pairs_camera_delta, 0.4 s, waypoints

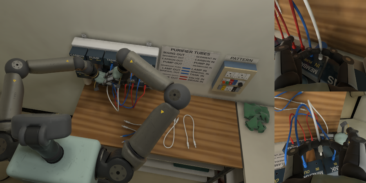R -107 -48 1164, -25 44 87, -96 -20 -17, 0, tips 0 -10 129, 23 77 145, 0 7 131, -23 77 145. L -188 -40 1368, 43 42 80, -89 6 45, 0, tips 0 12 130, 23 -77 145, 0 -6 131, -23 -78 145. Base. Camera 1329, 2 -56 -83

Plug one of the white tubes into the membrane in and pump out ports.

R: position x=+0 y=+0 z=+1 rotation rx=-0.1 ry=-0.1 rz=+0.0 thumb thumb_x=+0 thumb_y=+20 thumb_z=-15 index index_x=+0 index_y=+0 index_z=+0 middle middle_x=+0 middle_y=-30 middle_z=-27 ring ring_x=+0 ring_y=+0 ring_z=+0 | L: position x=+2 y=-10 z=+2 rotation rx=+0.8 ry=+0.3 rz=-0.3 grip=-1 thumb thumb_x=+0 thumb_y=-21 thumb_z=-17 index index_x=+0 index_y=+0 index_z=+0 middle middle_x=+0 middle_y=+30 middle_z=-27 ring ring_x=+0 ring_y=+0 ring_z=+0 | base forward=+0 left=+0 turn_left=+0.0
